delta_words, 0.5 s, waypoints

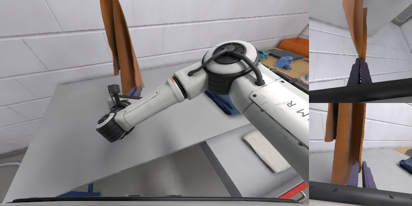R -78 322 383, 14 27 95, 99 0 -14, 11. L -127 -8 446, -67 57 48, -58 0 -82, 3. Base. Head 0 48. Camera 1329, 0 74 67, 100 0 0

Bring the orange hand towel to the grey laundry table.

R right 5 up 7 away 2 tipnear 2 ccw 2 tipright 2 close 5 L left 5 down 1 near 1 ccw 1 tipright 1 close 3 B500500500
